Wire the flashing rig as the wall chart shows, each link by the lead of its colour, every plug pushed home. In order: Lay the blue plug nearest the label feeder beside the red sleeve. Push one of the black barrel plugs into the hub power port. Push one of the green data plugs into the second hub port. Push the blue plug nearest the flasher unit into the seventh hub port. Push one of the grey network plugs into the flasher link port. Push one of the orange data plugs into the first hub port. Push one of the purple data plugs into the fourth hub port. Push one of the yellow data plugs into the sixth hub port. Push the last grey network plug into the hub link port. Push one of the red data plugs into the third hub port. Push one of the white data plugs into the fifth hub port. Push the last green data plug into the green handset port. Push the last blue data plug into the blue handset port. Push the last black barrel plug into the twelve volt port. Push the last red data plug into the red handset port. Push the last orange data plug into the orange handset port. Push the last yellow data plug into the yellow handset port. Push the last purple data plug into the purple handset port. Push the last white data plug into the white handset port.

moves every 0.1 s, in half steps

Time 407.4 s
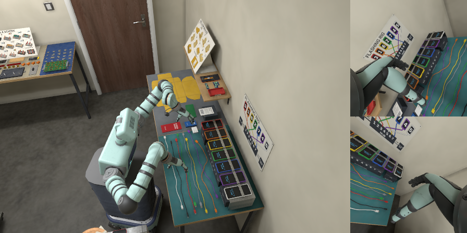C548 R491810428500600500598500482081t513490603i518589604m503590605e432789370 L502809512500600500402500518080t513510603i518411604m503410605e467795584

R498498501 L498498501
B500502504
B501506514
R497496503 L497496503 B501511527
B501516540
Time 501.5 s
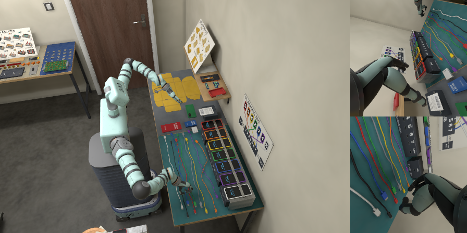C548 R503887423511586449598500521010t514523590i515556592m505536562e445802393 L490838591555583510454519587080t513510603i518411604m503410605e399795650

R504516405493502498500 L500528506507520491500
R503522414493502498500 L499518504506516494500
R502526427495500498500 L499510503503510497500
R499534445495500498500 L498504501502504499500
R498540465
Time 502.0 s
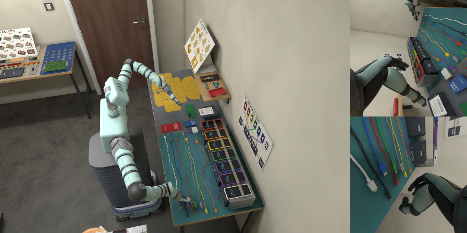C548 R504896403511583445598500521010t514523590i515556592m505536562e440802391 L491842592559581508464518592080t513510603i518411604m503410605e398797650

R498540484497502499500
R499536496
R499526503
R499516503
hold
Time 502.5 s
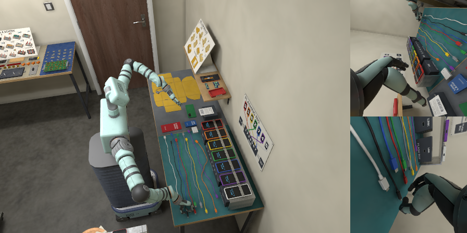C548 R504904402511582444598500520010t514523590i515556592m505536562e443808392 L491842592559581508464517592080t513510603i518411604m503410605e398797650

R498498501
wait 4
L497496499
hold
hold
hold
R499498503
Re490514495
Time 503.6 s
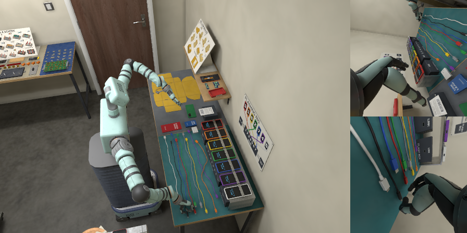C548 R505904402511582444598500520010t514523590i515556592m505536562e443808392 L491842592559581508464517592080t513510603i518411604m503410605e399797650

Re477524489
Re474522488
Re475526490
Re473530490
Re473526490 L498496501
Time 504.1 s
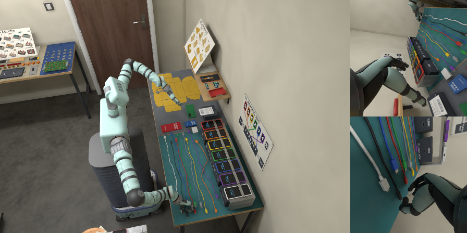C548 R504904402511582444598500520010t514523590i515556592m505536562e436815389 L491842592559581508464517592080t513510603i518411604m503410605e399797650

Re471532491
Re468540492
Re466538493
Re463546496
Re463548498
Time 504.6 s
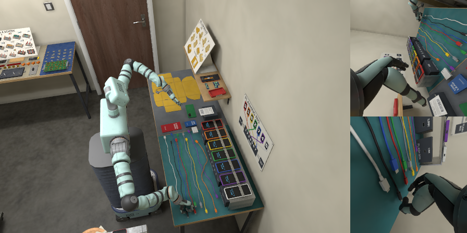C548 R504904402511582444598500520010t514523590i515556592m505536562e427825387 L491842592559581508464517592080t513510603i518411604m503410605e398797650

R497496499
hold
hold
hold
hold
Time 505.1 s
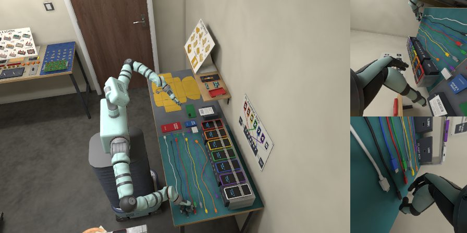C548 R504904402511582444598500520010t514523590i515556592m505536562e424828387 L491842592558581508464517592080t513510603i518411604m503410605e399797650

R497506499
R495514498500498500500
R495522498500496500500
R497524497500496500500
R497518499
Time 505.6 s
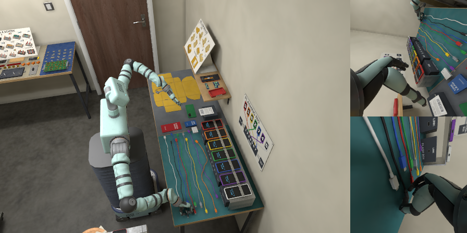C548 R504910401512582444598500522010t514523590i515556592m505536562e424831388 L491842592559581508464517592080t513510603i518411604m503410605e399797650

R498508501499498498500t500502501i500497500
R496502501501500496500t500504500i500495500
R496502501502500493500
R497502499i501495500
Rt501502500i501494499
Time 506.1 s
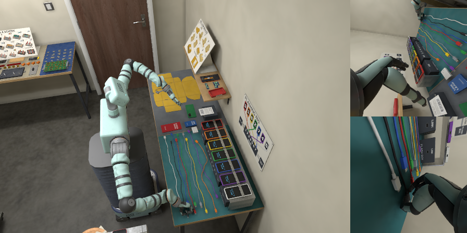C548 R504910402516582445597496523005t514527590i515553592m505536562e422833388 L490842592559581508464517592080t513510603i518411604m503410605e399797650

R496500499i501494500
Rt500497501
Ri501495500
Rt500497500i501494499
hold
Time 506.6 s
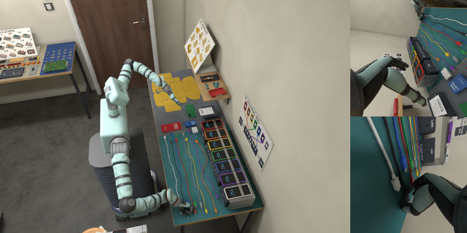C548 R504910402516582445597496523004t514525591i516547592m505536562e422833388 L490842592559581508464517592080t513510603i518411604m503410605e399797650

Ri500494499
Rt500502499i500498499
R495500498t501506498i501496497m500500498
R495498498t501509497i501494496m500500497
hold
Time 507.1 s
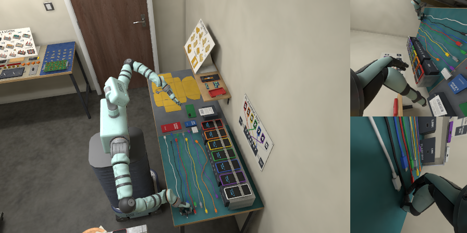C548 R504910402516582445597497523002t515527590i516545591m505536560e422833388 L491842592559581508464517592080t513510603i518411604m503410605e399797650

Rt500506498i501494497m500500497
Rt500503499i501496498
Rm500500497
hold
R500494500m500500498
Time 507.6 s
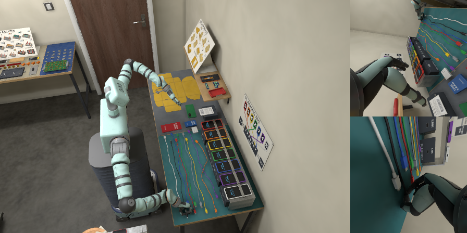C548 R504910402516582445597497523001t515527590i516545591m505536556e422833388 L491842592559581508464517592080t513510603i518411604m503410605e399797650

R500490500i500497499m500501499
R499484503
R499478504500496500500
R505466509500490500500t501504499i501496498
R511458513500484500500
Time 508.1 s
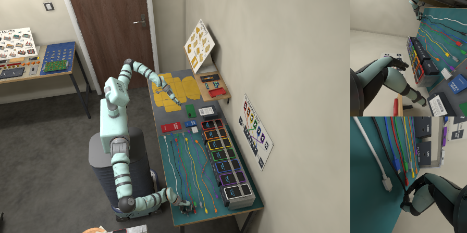C548 R505904403519582446596497528002t515527590i516545592m505537555e423828387 L490842592559581508464517592080t513510603i518411604m503410605e399797650

R517450519500476500500
R522446526499470503500
R526444531499468503500t500504498i501495498
R527442533501466502500i500496498
R526446537501464502500t500505498i500495497m500500499
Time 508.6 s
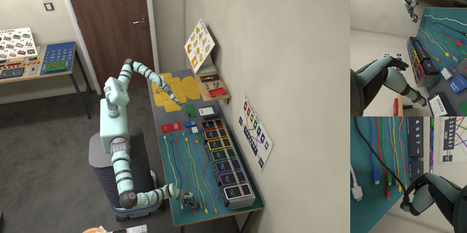C548 R513890411532582452584499555002t515527590i516545592m505537555e427814386 L491842592559581508464517592080t513510603i518411604m503410605e399797650

R526450542500464500500i501494497
R521460554500466500500t500507497m500500498
R518472568500468500500t501507497i502493496
R515484584500470500500i501494496
R513492595501472502500t501505498i499495497
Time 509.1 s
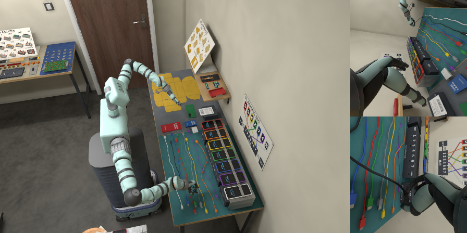C548 R519883431545582464563500578001t514527590i518544592m505537553e433810388 L490842592559581508464517592080t513510603i518411604m503410605e398797650

R510496600501474502500
R510498605500474500500t501504498i499496497
R510500605502472499500i501496498m500500501
R509500603502472499500
R509498603500474500500t501505498i501495497
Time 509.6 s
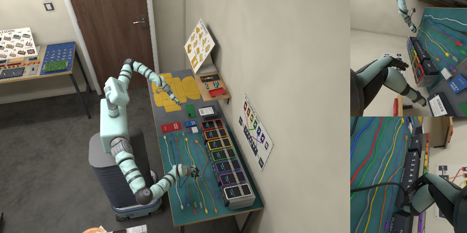C548 R523883460552582476541500591002t514527590i516545592m505537554e446822394 L491842592558581508464517592080t513510603i518411604m503410605e398797650

R509498603500474500500t501504499i501496498
R509500603502474499500t501505498i501495497
R511500602502472499500t501506498
R509498603500472500500i501494496m500500499
R509498603500474500500t501507497i501493496
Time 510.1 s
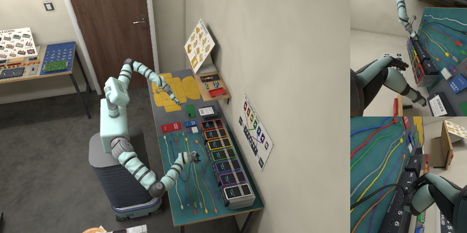C548 R527884489556582490516501599002t514527591i516545592m505537553e461830408 L491842592558581508464517592080t513510603i518411604m503410605e398797650

R510500600502474499500t501508496i501492495
R511504596502474499500
R512512587501476497500
R515520577501478497500t502508496m500501500
R516530562501480497500
